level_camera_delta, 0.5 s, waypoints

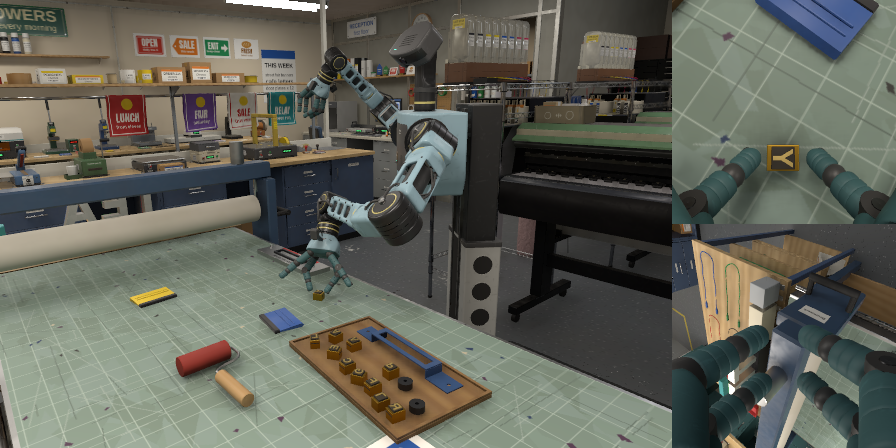R -113 59 1842, -52 82 24, 63 56 -54, 18, tips 19 -17 131, 19 17 131, -19 17 131, -19 -17 131. L -62 470 1150, -21 82 -54, -93 0 37, 112, tips 19 92 115, 19 -92 115, -19 -24 131, -19 24 131. Base. Camera 514, -1 26 97, 100 3 0

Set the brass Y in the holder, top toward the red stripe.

R500500500500500500499t500500499i500500501m500500501r500501499 L500511499500500500500t500500500i500500499m500499500r500501500 B500500500
